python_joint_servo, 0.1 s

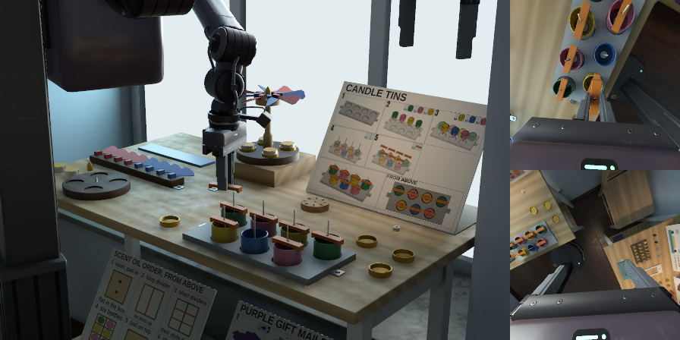R joints 0 137 -4 101 -74 45 106, 393 -474 494, 0 0 -100, 0 -100 0, 110. L joints 85 19 -117 114 -65 -15 -51, 318 48 141, 0 0 -100, -80 -59 0, 16. Torso joints 897. Base. Camera -364 -1319 665, 46 83 -31, 88 -48 0
right.servo_j([-0.003, 2.394, -0.067, 1.762, -1.300, 0.791, 1.848])
right.gripper.move(0.110)
left.servo_j([1.490, 0.331, -2.046, 1.983, -1.134, -0.263, -0.896])
left.gripper.move(0.016)
torso.move(0.897)
base.move(0.000, 0.000, 0.000)

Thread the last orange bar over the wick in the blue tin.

right.servo_j([-0.002, 2.395, -0.067, 1.763, -1.301, 0.792, 1.848])
left.servo_j([1.474, 0.204, -2.036, 1.879, -1.130, -0.239, -1.003])
left.gripper.move(0.012)
